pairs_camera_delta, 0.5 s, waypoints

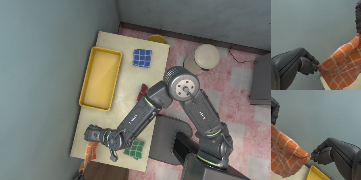R -198 205 687, -28 14 95, -95 -16 -26, 0, tips 13 44 101, 19 46 107, 3 36 104, -11 38 102, -23 40 92. L -252 392 698, -13 -26 96, 91 34 21, 0, tips 10 -44 102, 19 -42 106, 2 -40 106, -11 -38 102, -23 -40 92. Base. Camera 995, 0 -8 -100

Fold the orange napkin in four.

R: position x=-3 y=-6 z=+9 rotation rx=+1.6 ry=+1.3 rz=+3.4 thumb thumb_x=+3 thumb_y=+19 thumb_z=-12 index index_x=-3 index_y=-20 index_z=-9 middle middle_x=+1 middle_y=-6 middle_z=-4 ring ring_x=+0 ring_y=+1 ring_z=+0 little little_x=+0 little_y=+1 little_z=+0 | L: position x=-3 y=+6 z=-17 rotation rx=-6.2 ry=-3.6 rz=-2.1 thumb thumb_x=+6 thumb_y=-22 thumb_z=-13 index index_x=-3 index_y=+18 index_z=-9 middle middle_x=+3 middle_y=+10 middle_z=-6 ring ring_x=+0 ring_y=-1 ring_z=+0 little little_x=+0 little_y=-1 little_z=+0 | base forward=+0 left=+0 turn_left=+0.0
